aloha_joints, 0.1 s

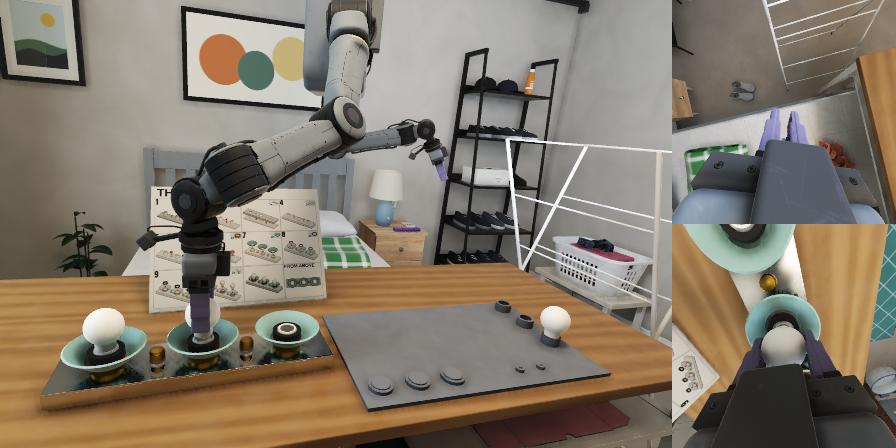R joints 6 39 134 51 68 -57 150, -146 -702 108, 0 -1 -100, 29 -96 1, 55. L joints -14 10 1 124 -5 -82 4, 438 301 271, 48 13 -87, -4 -98 -17, 14. Torso joints 779. Base. Camera 105 -1280 446, -6 97 -26, 99 8 8
[-0.244, 0.167, 0.025, 2.166, -0.092, -1.430, 0.066, 0.15, 0.108, 0.677, 2.331, 0.888, 1.195, -1.001, 2.615, 0.58, 0.779, 0.000, 0.000, 0.000]

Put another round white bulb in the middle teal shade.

[-0.244, 0.166, 0.027, 2.168, -0.092, -1.431, 0.065, 0.15, 0.124, 0.718, 2.400, 0.872, 1.213, -0.922, 2.813, 0.56, 0.779, 0.000, 0.000, 0.000]
